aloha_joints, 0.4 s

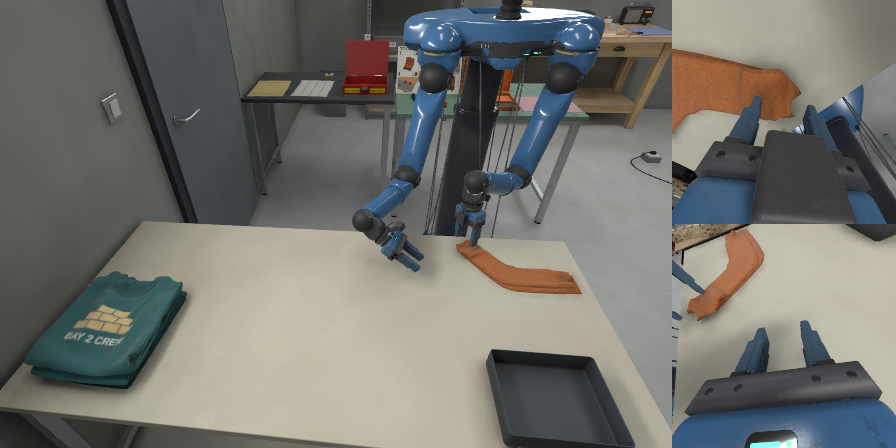R joints 29 20 78 59 -104 90, 553 -269 56, 26 81 -53, 95 -30 0, 45. L joints -45 14 101 -5 -113 -13, 400 -83 39, 9 3 -100, -83 -56 -9, 61. Torso joints 597. Base. Camera 1444 -433 907, -78 -9 -62, -9 100 -3
[-0.794, 0.248, 1.769, -0.088, -1.971, -0.222, 0.65, 0.512, 0.342, 1.355, 1.026, -1.809, 1.571, 0.48, 0.597, 0.000, 0.000, 0.000]

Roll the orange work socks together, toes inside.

[-0.793, 0.245, 1.764, -0.088, -1.963, -0.220, 0.65, 0.511, 0.340, 1.360, 1.025, -1.809, 1.571, 0.48, 0.597, 0.000, 0.000, 0.000]
